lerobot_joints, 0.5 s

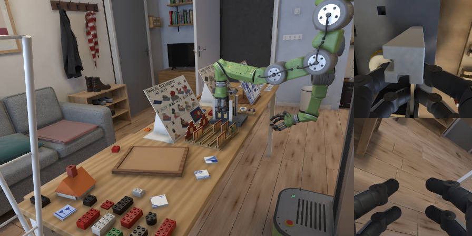R joints 80 -38 50 22 113 -66 -70, 322 -364 636, 88 -22 -42, 5 -84 55, 29, tips 18 -23 147, 18 22 147, -18 22 147, -18 -22 147. L joints -16 7 51 40 45 -120 -33, 554 46 837, 0 -7 -100, 1 100 -7, 0, tips 19 7 146, 18 -7 146, -18 -7 146, -18 7 146. Torso joints 717. Base. Camera 130 1302 1278, 47 -81 -34, -87 -48 -7
{"right_j1.pos": 79.9, "right_j2.pos": -37.6, "right_j3.pos": 50.0, "right_j4.pos": 22.3, "right_j5.pos": 112.6, "right_j6.pos": -66.0, "right_j7.pos": -70.3, "right_grip.pos": 23, "right_thumb_x.pos": 18.4, "right_thumb_y.pos": -23.0, "right_thumb_z.pos": 146.5, "right_index_x.pos": 18.4, "right_index_y.pos": 22.4, "right_index_z.pos": 146.6, "right_middle_x.pos": -18.4, "right_middle_y.pos": 22.4, "right_middle_z.pos": 146.6, "right_ring_x.pos": -18.4, "right_ring_y.pos": -22.5, "right_ring_z.pos": 146.6, "left_j1.pos": -15.7, "left_j2.pos": 7.1, "left_j3.pos": 51.2, "left_j4.pos": 40.2, "left_j5.pos": 44.9, "left_j6.pos": -119.9, "left_j7.pos": -33.4, "left_grip.pos": 0, "left_thumb_x.pos": 18.5, "left_thumb_y.pos": 7.2, "left_thumb_z.pos": 145.8, "left_index_x.pos": 18.4, "left_index_y.pos": -7.2, "left_index_z.pos": 145.6, "left_middle_x.pos": -18.4, "left_middle_y.pos": -7.1, "left_middle_z.pos": 146.4, "left_ring_x.pos": -18.4, "left_ring_y.pos": 7.1, "left_ring_z.pos": 146.2, "t1.pos": 716.7, "forward.pos": 0.0, "left.pos": 0.0, "turn_left.pos": 0.0}

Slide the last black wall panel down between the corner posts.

{"right_j1.pos": 80.0, "right_j2.pos": -37.7, "right_j3.pos": 50.0, "right_j4.pos": 22.3, "right_j5.pos": 112.6, "right_j6.pos": -66.0, "right_j7.pos": -70.3, "right_grip.pos": 24, "right_thumb_x.pos": 18.4, "right_thumb_y.pos": -22.9, "right_thumb_z.pos": 146.6, "right_index_x.pos": 18.4, "right_index_y.pos": 22.7, "right_index_z.pos": 146.7, "right_middle_x.pos": -18.4, "right_middle_y.pos": 22.7, "right_middle_z.pos": 146.7, "right_ring_x.pos": -18.4, "right_ring_y.pos": -22.8, "right_ring_z.pos": 146.7, "left_j1.pos": -15.7, "left_j2.pos": 7.0, "left_j3.pos": 51.2, "left_j4.pos": 40.3, "left_j5.pos": 44.9, "left_j6.pos": -119.8, "left_j7.pos": -33.4, "left_grip.pos": 5, "left_thumb_x.pos": 18.5, "left_thumb_y.pos": 12.1, "left_thumb_z.pos": 146.2, "left_index_x.pos": 18.4, "left_index_y.pos": -12.2, "left_index_z.pos": 146.1, "left_middle_x.pos": -18.4, "left_middle_y.pos": -12.1, "left_middle_z.pos": 146.8, "left_ring_x.pos": -18.4, "left_ring_y.pos": 11.9, "left_ring_z.pos": 146.7, "t1.pos": 716.7, "forward.pos": 0.0, "left.pos": 0.0, "turn_left.pos": 0.0}
